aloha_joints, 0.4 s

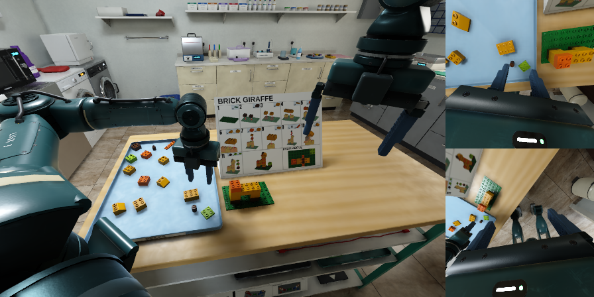R joints 121 10 -95 77 120 -97 68, 444 6 316, 0 0 -100, 0 -100 0, 110. L joints 97 72 -95 126 91 -90 75, 362 290 122, 2 1 -100, 37 -93 0, 43. Torso joints 381. Base. Camera 103 47 484, 68 43 -59, 54 -84 0
[1.685, 1.257, -1.650, 2.193, 1.596, -1.570, 1.313, 0.40, 2.119, 0.168, -1.663, 1.339, 2.098, -1.697, 1.179, 1.00, 0.381, 0.000, 0.000, 0.000]

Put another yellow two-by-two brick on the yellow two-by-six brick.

[1.643, 1.570, -1.647, 2.280, 1.556, -1.562, 0.787, 0.40, 2.119, 0.168, -1.663, 1.339, 2.097, -1.697, 1.179, 1.00, 0.381, 0.000, 0.000, 0.000]
